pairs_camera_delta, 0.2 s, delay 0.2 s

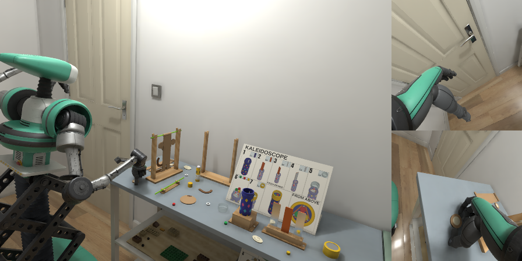R -326 282 1414, -6 96 28, -20 -29 94, 25, tips 16 19 106, 17 75 107, 6 43 74, -10 40 66, -21 40 60. L -911 -255 1726, -8 96 27, -57 18 -80, 96, tips 15 12 123, 21 -106 124, 4 -106 125, -13 -107 122, -28 -104 102. Base. Camera 677, 8 -96 -27

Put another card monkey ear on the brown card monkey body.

R: position x=+0 y=+0 z=-1 rotation rx=-0.2 ry=+0.0 rz=+0.1 grip=-5 thumb thumb_x=+1 thumb_y=+5 thumb_z=+0 index index_x=+0 index_y=-5 index_z=+1 middle middle_x=+0 middle_y=+0 middle_z=+0 ring ring_x=+0 ring_y=+0 ring_z=+0 little little_x=+0 little_y=+0 little_z=+0 | L: position x=+0 y=+0 z=+0 | base forward=+0 left=+0 turn_left=+0.0
